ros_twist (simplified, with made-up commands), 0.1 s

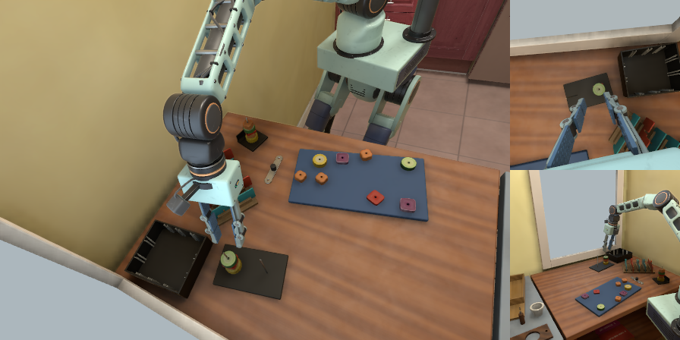R 732 122 147, 24 13 -96, 47 -88 0, 42. Base. Camera 794 404 689, -32 -51 -80, -67 72 -19

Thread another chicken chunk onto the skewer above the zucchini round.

twist: {linear: {x: -0.229, y: -0.022, z: 0.022}, angular: {x: 0.00, y: -0.03, z: -0.41}}
gripper: {position: 0.042}
cmd_vel: {linear: {x: 0.000, y: 0.000}, angular: {z: 0.00}}
